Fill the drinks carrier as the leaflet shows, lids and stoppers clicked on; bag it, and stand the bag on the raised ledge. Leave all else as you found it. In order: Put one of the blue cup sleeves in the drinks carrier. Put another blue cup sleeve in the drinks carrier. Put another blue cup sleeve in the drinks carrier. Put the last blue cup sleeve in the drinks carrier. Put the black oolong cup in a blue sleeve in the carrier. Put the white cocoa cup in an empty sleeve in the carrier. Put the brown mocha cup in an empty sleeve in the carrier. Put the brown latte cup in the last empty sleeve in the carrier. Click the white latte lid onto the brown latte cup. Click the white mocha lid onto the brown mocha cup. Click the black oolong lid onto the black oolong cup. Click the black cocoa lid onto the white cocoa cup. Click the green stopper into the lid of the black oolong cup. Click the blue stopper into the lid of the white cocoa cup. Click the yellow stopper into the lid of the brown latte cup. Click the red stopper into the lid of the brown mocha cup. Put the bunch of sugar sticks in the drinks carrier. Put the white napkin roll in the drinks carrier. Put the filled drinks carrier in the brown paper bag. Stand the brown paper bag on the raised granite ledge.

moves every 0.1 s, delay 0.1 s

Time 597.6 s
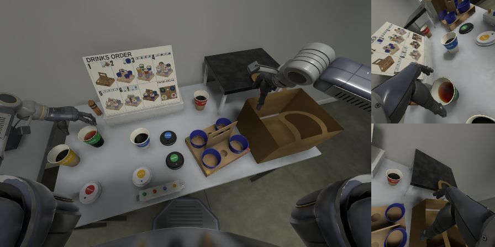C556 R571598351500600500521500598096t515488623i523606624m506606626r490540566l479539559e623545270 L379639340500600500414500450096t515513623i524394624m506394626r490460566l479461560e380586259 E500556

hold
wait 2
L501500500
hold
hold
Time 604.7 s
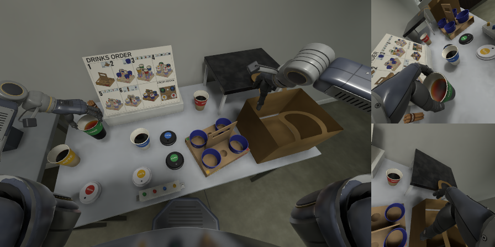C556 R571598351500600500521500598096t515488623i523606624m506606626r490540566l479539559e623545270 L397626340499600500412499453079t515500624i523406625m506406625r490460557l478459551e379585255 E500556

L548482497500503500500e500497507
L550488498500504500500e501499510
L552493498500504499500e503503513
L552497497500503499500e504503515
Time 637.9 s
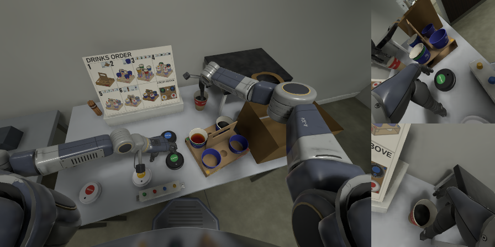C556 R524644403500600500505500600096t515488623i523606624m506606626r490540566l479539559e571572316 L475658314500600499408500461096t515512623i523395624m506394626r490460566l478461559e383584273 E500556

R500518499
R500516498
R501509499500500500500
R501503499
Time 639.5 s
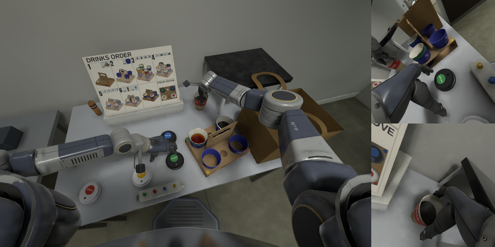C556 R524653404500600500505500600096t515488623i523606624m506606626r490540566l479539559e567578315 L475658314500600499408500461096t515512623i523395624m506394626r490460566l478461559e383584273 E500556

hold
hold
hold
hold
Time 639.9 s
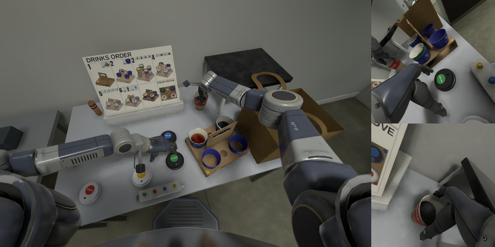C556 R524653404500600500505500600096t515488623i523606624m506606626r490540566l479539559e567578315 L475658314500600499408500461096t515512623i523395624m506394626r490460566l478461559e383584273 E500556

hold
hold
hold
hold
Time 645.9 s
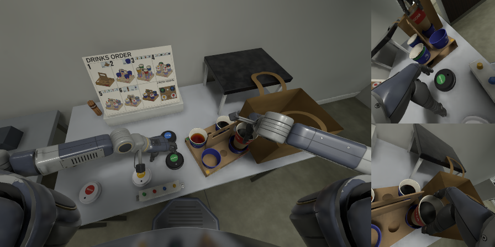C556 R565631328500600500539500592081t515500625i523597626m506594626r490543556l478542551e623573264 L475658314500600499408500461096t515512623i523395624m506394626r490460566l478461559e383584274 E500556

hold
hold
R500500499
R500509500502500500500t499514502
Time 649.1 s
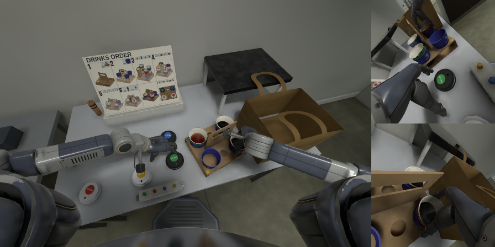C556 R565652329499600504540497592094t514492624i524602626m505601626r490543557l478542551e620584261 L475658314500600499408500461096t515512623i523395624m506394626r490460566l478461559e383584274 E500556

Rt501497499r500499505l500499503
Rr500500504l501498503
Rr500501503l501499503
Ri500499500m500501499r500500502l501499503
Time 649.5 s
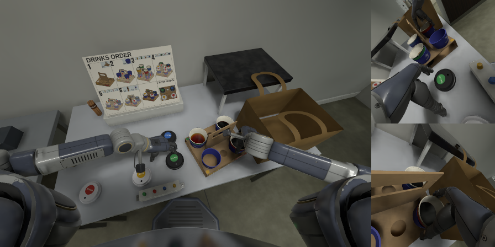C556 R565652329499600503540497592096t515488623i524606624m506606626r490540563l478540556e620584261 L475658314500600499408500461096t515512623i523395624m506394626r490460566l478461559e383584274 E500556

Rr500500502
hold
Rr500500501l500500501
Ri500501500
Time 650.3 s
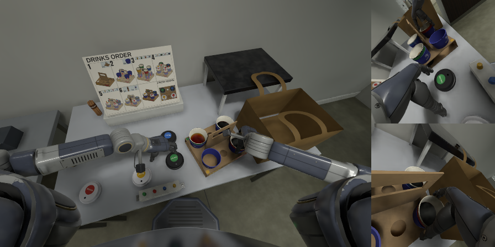C556 R565652329499600503540497592096t515488623i524606624m506607625r490540566l479539560e620584261 L475658314500600499408500461096t515512623i523395624m506394626r490460566l478461559e383584274 E500556

hold
hold
R500492499
R500481499
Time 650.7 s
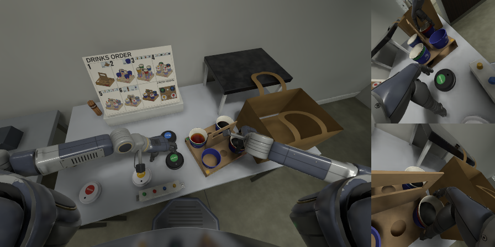C556 R565652329499600503540497592096t515488623i524606624m506607625r490540566l479539560e620584261 L475658314500600499408500461096t515512623i523395624m506394626r490460566l478461559e383584274 E500556

R498470501500499500500
R495462503500497500500e503480511
R491457506500495499500
R487453510500493499500
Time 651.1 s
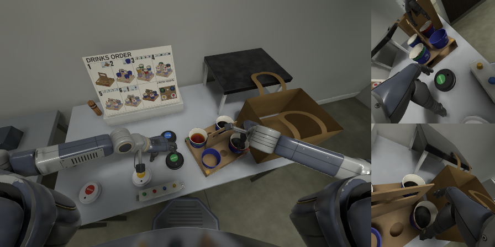C556 R564640330499600504538497592096t515488623i524606624m506607625r490540566l479539560e622579263 L475658314500600499408500461096t515512623i523395624m506394626r490460566l478461559e383584274 E500556

R481456515499491500500e496477527
R474462520499490500500e493478534
R468473526500489500500e485486539
R463486530500489500500e478494542
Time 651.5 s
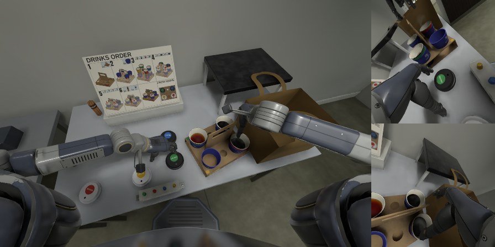C556 R556621337499600503526498597096t515488623i524606624m506607625r490540566l479539560e621568274 L475658314500600499408500461096t515512623i523395624m506394626r490460566l478461559e383584274 E500556

R461495532500489500500e475495541
R460499532500489500500
R460499532500489500500
R460500532500489500500
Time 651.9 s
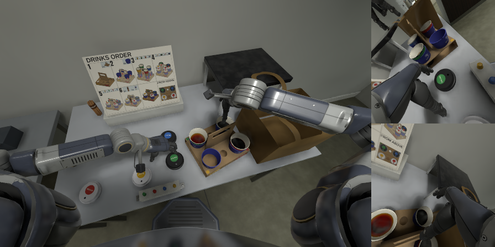C556 R539617351499600501509499600096t515488623i524606624m506607625r490540566l479539560e610566292 L475658314500600499408500461096t515512623i523395624m506394626r490460566l478461559e383584274 E500556

R461505532500489500500e468500529
R462511531500488500500e468502525
R465520529501488500500e469509520
R470530525501489500500e472514515
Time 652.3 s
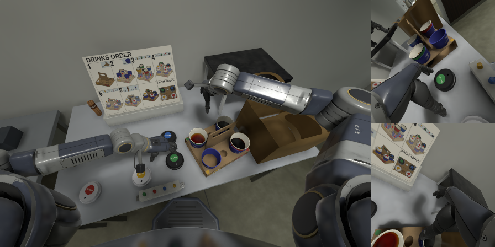C556 R521619365500600500491500600096t515488623i524606624m506607625r490540566l479539560e596566305 L475658314500600499408500461096t515512623i523395624m506394626r490460566l478461559e383584273 E500556

R477539520501490500500e474519511
R483545516501491500500e478523506
R490536509501494500500e486518502
R498516502
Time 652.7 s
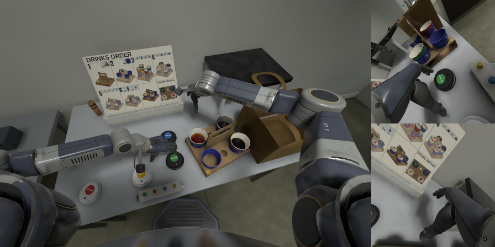C556 R509636375500600499475501597096t515488623i524606624m506607625r490540566l479539560e585574311 L475658314500600499408500461096t515512623i523395624m506394626r490460566l478461559e383584273 E500556

R502503499
hold
hold
hold
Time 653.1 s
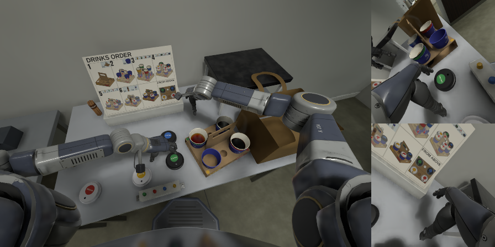C556 R508640376500600500473500596096t515488623i524606624m506607625r490540566l479539560e583576311 L475658314500600499408500461096t515512623i523395624m506394626r490460566l478461559e383584273 E500556

hold
R501501500
hold
hold
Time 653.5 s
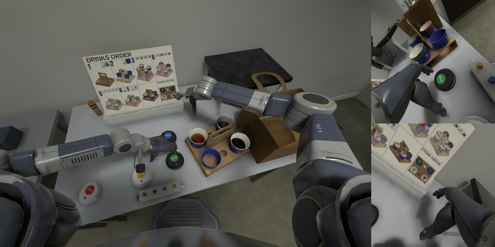C556 R509640376500600500473500596096t515488623i524606624m506607625r490540566l479539560e583576311 L475658314500600499408500461096t515512623i523395624m506394626r490460566l478461559e383584273 E500556

R501499499
hold
hold
B499502501
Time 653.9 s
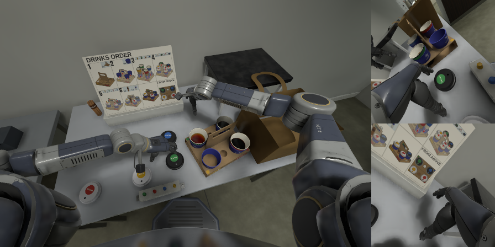C556 R509640377500600500473500596096t515488623i524606624m506607625r490540566l479539560e583576311 L475658314500600499408500461096t515512623i523395624m506394626r490460566l478461559e383584273 E500556

B495508503
B489515506
B484522509
B479529512
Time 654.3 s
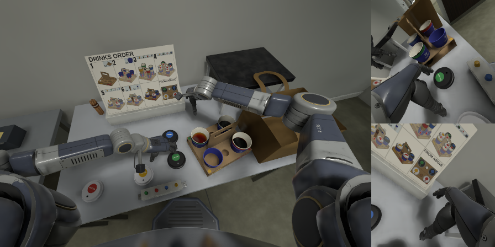C556 R508640376500600500473500596096t515488623i524606624m506607625r490540566l479539560e582576309 L474658313499600499408499461096t515512623i523395624m506394626r490460566l478461559e382584272 E500556

R497498497 B475536515
B471541517
B468545519
B465549521
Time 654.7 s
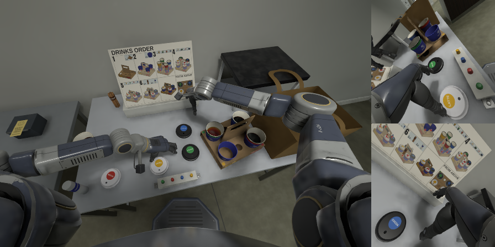C556 R509640376500600500473500596096t515488623i524606624m506607625r490540566l479539560e583576310 L474658314500600499408499461096t515512623i523395624m506394626r490460566l478461559e383584273 E500556

B462552522
B461554523
B460555523
B460555523
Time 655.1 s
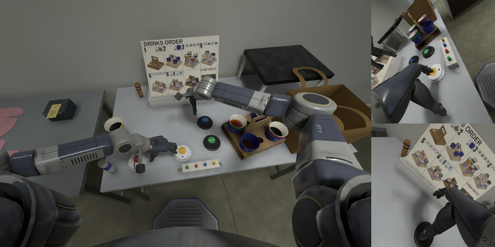C556 R509640376500600500473500596096t515488623i524606624m506607625r490540566l479539560e583576310 L475658314500600499408500461096t515512623i523395624m506394626r490460566l478461559e383584273 E500556

B461553522
B463551522
B466548521
B469545519
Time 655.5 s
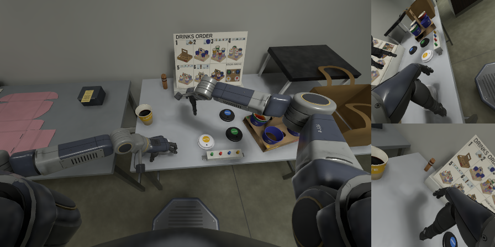C556 R509640377500600500473500596096t515488623i524606624m506607625r490540566l479539560e584576311 L475658314500600499408500461096t515512623i523395624m506394626r490460566l478461559e384584274 E500556

B472540516
B475534514
B480528512
B485521509
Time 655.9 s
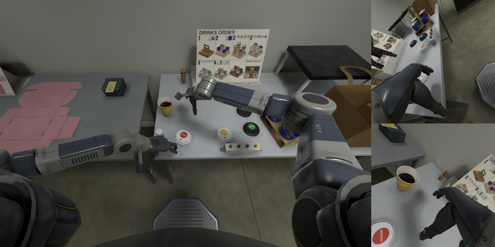C556 R509640377501600500473500596096t515488623i524606624m506607625r490540566l479539560e585576311 L475658314500600499408500461096t515512623i523395624m506394626r490460566l478461559e385584274 E500556

B490514506
B496507503
hold
hold
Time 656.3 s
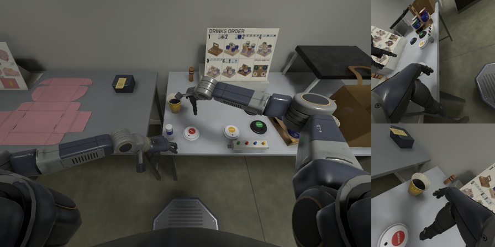C556 R510640377501600500473500596096t515488623i524606624m506607625r490540566l479539560e585576311 L475658315500600499408500461096t515512623i523395624m506394626r490460566l478461559e385584275 E500556

hold
hold
hold
hold
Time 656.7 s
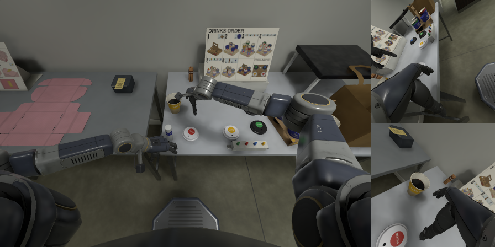C556 R509640376500600500473500596096t515488623i524606624m506607625r490540566l479539560e583576310 L475658314500600499408500461096t515512623i523395624m506394626r490460566l478461559e383584273 E500556

hold
hold
hold
hold
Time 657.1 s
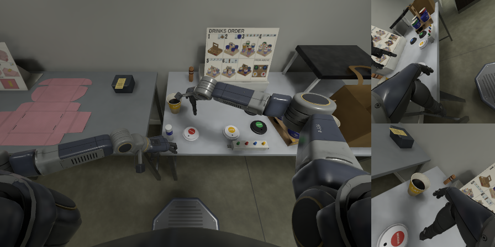C556 R509640376500600500473500596096t515488623i524606624m506607625r490540566l479539560e583576311 L475658314500600499408500461096t515512623i523395624m506394626r490460566l478461559e383584273 E500556

hold
hold
hold
hold
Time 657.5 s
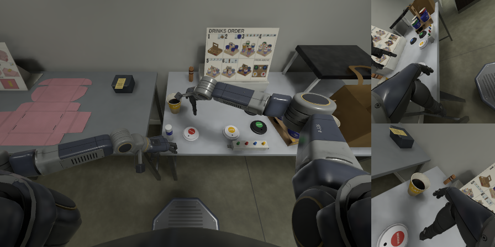C556 R509640376500600500473500596096t515488623i524606624m506607625r490540566l479539560e584576311 L475658314500600499408500461096t515512623i523395624m506394626r490460566l478461559e383584273 E500556

hold
hold
hold
hold
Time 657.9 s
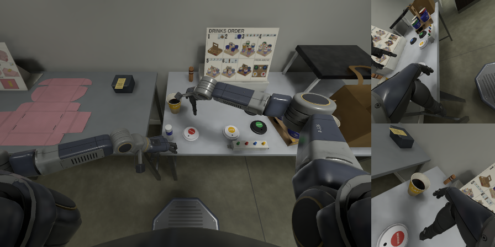C556 R509640376500600500473500596096t515488623i524606624m506607625r490540566l479539560e583576311 L475658314500600499408500461096t515512623i523395624m506394626r490460566l478461559e383584273 E500556

R485499512
R469498526
R462498531
R462498531
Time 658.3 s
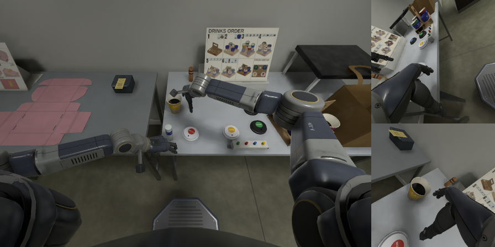C556 R502640382500600500473500596096t515488623i524606624m506607625r490540566l479539560e575576314 L475658314500600499408500461096t515512623i523395624m506394626r490460566l478461559e383584274 E500556

R463497531e442495509
R466496528e442493504
R480497516501501501500
R494498504
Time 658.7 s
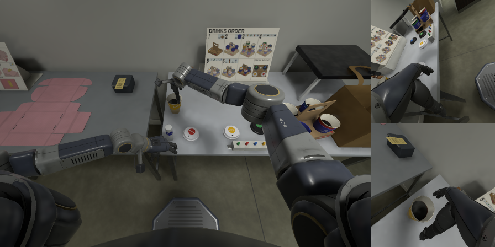C556 R486639396500600499473501596096t515488623i524606624m506607625r490540566l479539560e551574318 L475658314500600499408500461096t515512623i523395624m506394626r490460566l478461559e384584273 E500556

R501499500
hold
hold
hold
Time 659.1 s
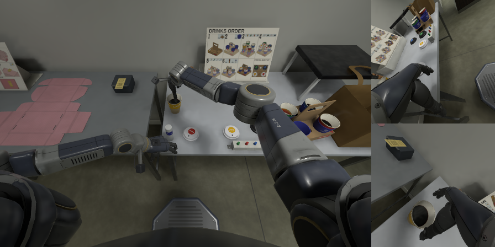C556 R484639398500600500474500597096t515488623i524606624m506607625r490540566l479539560e548574318 L475658314500600499408500461096t515512623i523395624m506394626r490460566l478461559e383584273 E500556

hold
hold
hold
hold
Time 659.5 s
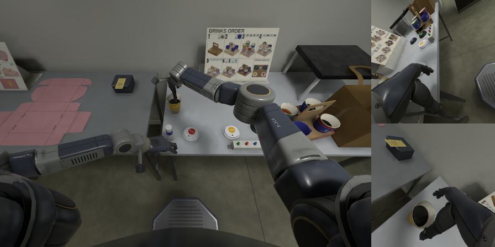C556 R484639398500600500474500597096t515488623i524606624m506607625r490540566l479539560e548574318 L475658314500600499408500461096t515512623i523395624m506394626r490460566l478461559e384584273 E500556

hold
hold
R501509499
R501519498
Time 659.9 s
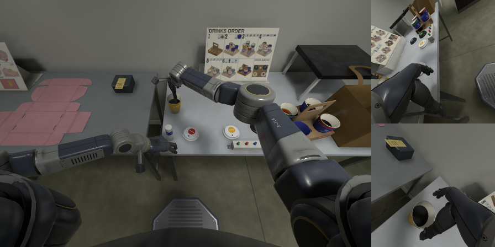C556 R484639398500600500474500597096t515488623i524606624m506607625r490540566l479539560e548574318 L475658314500600499408500461096t515512623i523395624m506394626r490460566l478461559e384584273 E500556

R501522498
R501520499
R501518498
R501515498501500500500
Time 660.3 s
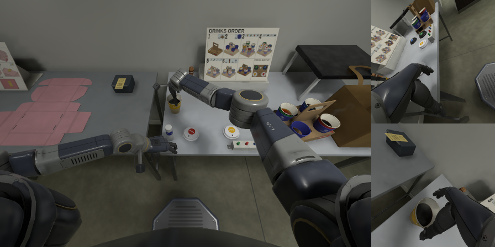C556 R484649398500600500474500597096t515488623i524606624m506607625r490540566l479539560e545579316 L475658314500600499408500461096t515512623i523395624m506394626r490460566l478461559e384584273 E500556

R501508499
R501502498
hold
hold
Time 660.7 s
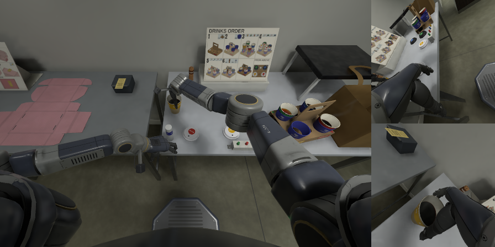C556 R484653398500600500474500597096t515488623i524606624m506607625r490540566l479539560e543581315 L475658314500600499408500461096t515512623i523395624m506394626r490460566l478461559e384584273 E500556

hold
hold
hold
R501498498
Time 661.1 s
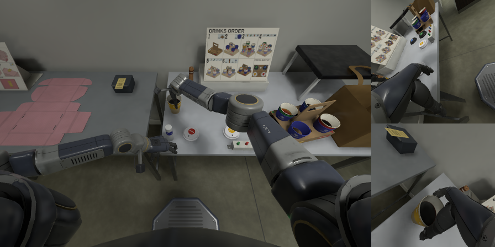C556 R484653397500600500474500597096t515488623i524606624m506607625r490540566l479539560e543581315 L475658314500600499408500461096t515512623i523395624m506394626r490460566l478461559e384584273 E500556

hold
R501498498
hold
hold
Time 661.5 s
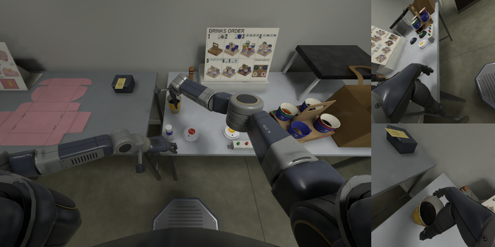C556 R484653397500600500474500597096t515488623i524606624m506607625r490540566l479539560e543581315 L475658314500600499408500461096t515512623i523395624m506394626r490460566l478461559e384584273 E500556

hold
hold
hold
hold
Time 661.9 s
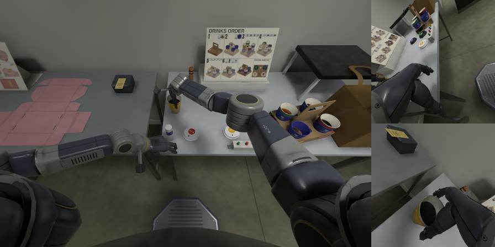C556 R484653397500600500474500597096t515488623i524606624m506607625r490540566l479539560e543581315 L475658314500600499408500461096t515512623i523395624m506394626r490460566l478461559e384584273 E500556

hold
hold
hold
hold
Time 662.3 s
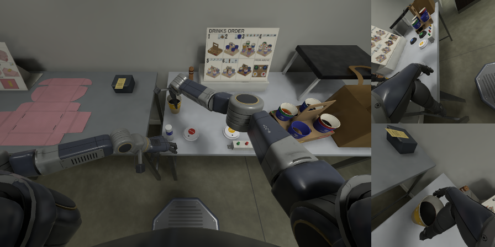C556 R484653397500600500474500597096t515488623i524606624m506607625r490540566l479539560e543581315 L475658314500600499408500461096t515512623i523395624m506394626r490460566l478461559e384584273 E500556

hold
hold
hold
hold
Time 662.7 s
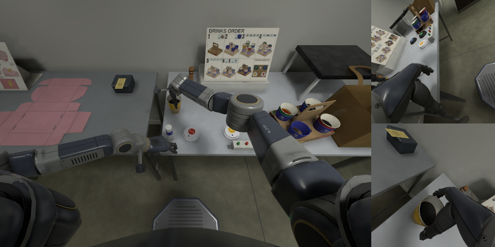C556 R484653397500600500474500597096t515488623i524606624m506607625r490540566l479539560e543581315 L475658314500600499408500461096t515512623i523395624m506394626r490460566l478461559e384584273 E500556

hold
hold
hold
hold
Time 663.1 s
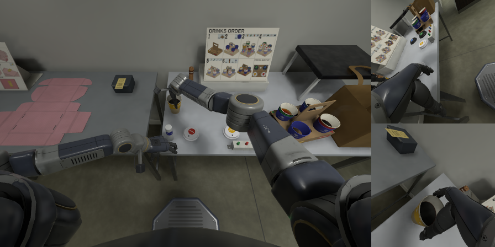C556 R484653397500600500474500597096t515488623i524606624m506607625r490540566l479539560e543581315 L475658314500600499408500461096t515512623i523395624m506394626r490460566l478461559e384584273 E500556

hold
hold
hold
hold
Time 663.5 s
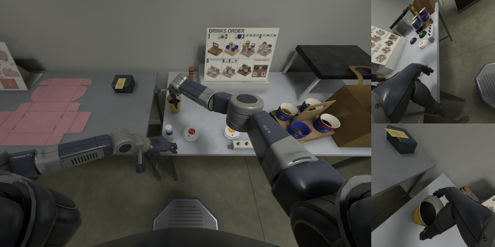C556 R484653397500600500474500597096t515488623i524606624m506607625r490540566l479539560e543581315 L475658314500600499408500461096t515512623i523395624m506394626r490460566l478461559e384584273 E500556

hold
hold
Rt500510501i500490501m500494500
hold
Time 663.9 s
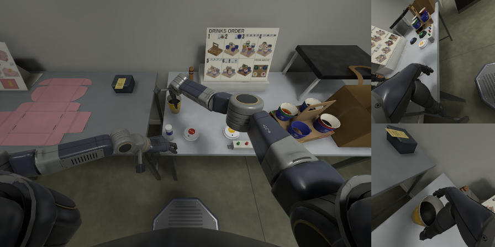C556 R484653397500600500474500597096t515488623i524606624m506607625r490540566l479539560e543581315 L475658314500600499408500461096t515512623i523395624m506394626r490460566l478461559e384584273 E500556

Rt499508501i500492501m500494501
Rt499507500i500493500m500494500
Rt500507500i500498500m500495500
Rt500501500m500495500
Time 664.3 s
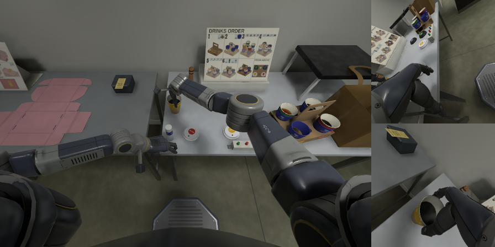C556 R484653397500600500474500597084t515498624i524595625m506599625r490540566l479539560e543581315 L475658314500600499408500461096t515512623i523395624m506394626r490460566l478461559e384584273 E500556

Rt500505501i500496501m500499500
Rt500513501i500491501m500495500r500500498l500501498
Rt500522500i499488501m500491500r500500497l501500497
Rt501525500i499487501m500489500r500500497l501500497
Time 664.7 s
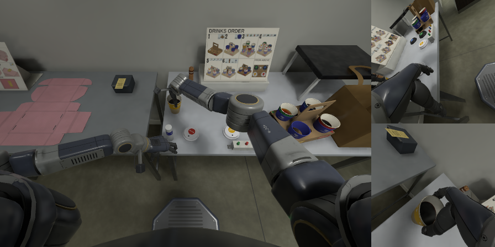C556 R484653397500600500474500597081t515499624i524595625m506597625r490540565l479539559e543581315 L475658314500600499408500461096t515512623i523395624m506394626r490460566l478461559e384584273 E500556

Rt501523500i499487501r500500497l501501497
Rr500500497l501500497
R501494498i499487501r500500497l500500498
R501482498r500500497l500500498
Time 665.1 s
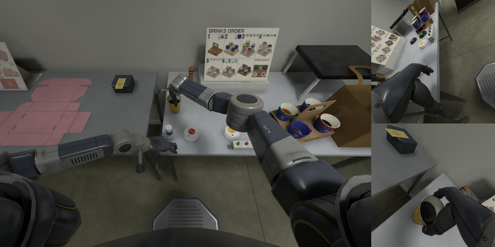C556 R484653397500600500474500597079t515501624i524594625m506596625r490540561l479540555e543581315 L475658314500600499408500461096t515512623i523395624m506394626r490460566l478461559e384584273 E500556

R504469497500501500500
R512461491500503500500r500501498l500501498e526481508
R520460485500506500500e534479507
R528461479500510500500e538480504
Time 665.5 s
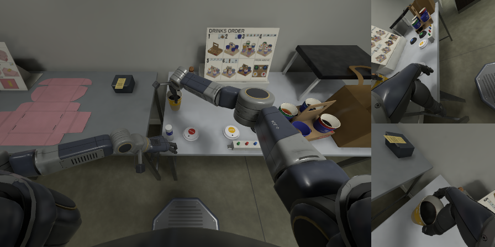C556 R486641396500600501476499597079t515501624i524594625m506596625r491540558l479540553e551575317 L475658314500600499408500461096t515512623i523395624m506394626r490460566l478461559e384584273 E500556

R533464475499512500500r499501499l500501499e539484500
R537471472499512500500e540487496
R540479469499512500500e540489493
R543488467499513499500t502523500r500501499e540493489
